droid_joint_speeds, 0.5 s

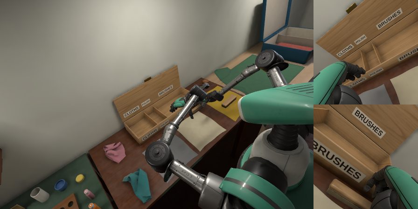R joints -45 132 12 105 13 -29 124, 575 -347 843, 23 -2 -97, 96 -13 23, 22, tips 15 21 124, 15 73 125, 6 43 74, -10 40 66, -21 39 60. L joints 99 13 -78 99 56 -97 80, 492 -74 1038, 0 0 -100, -100 0 0, 96, tips 15 12 123, 21 -106 124, 4 -106 125, -13 -107 122, -28 -104 102. Torso joints 237. Base. Camera 72 438 1692, 60 -47 -65, -71 -69 -15

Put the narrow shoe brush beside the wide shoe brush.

[-0.12, 0.03, 0.05, -0.09, 0.01, 0.04, 0.00, 0.77, 0.000, 0.000, 0.000, 0.000, 0.000, 0.000, 0.000, 0.000, 0.000, 0.000, 0.000, 0.000, 0.000, 0.000, 0.000, 0.00, 0.00, 0.00, 0.00, 0.00, 0.00, 0.00, 0.00, 0.000, 0.000, 0.000, 0.000, 0.000, 0.000, 0.000, 0.000, 0.000, 0.000, 0.000, 0.000, 0.000, 0.000, 0.000, 0.000, 0.000, 0.000, 0.000]
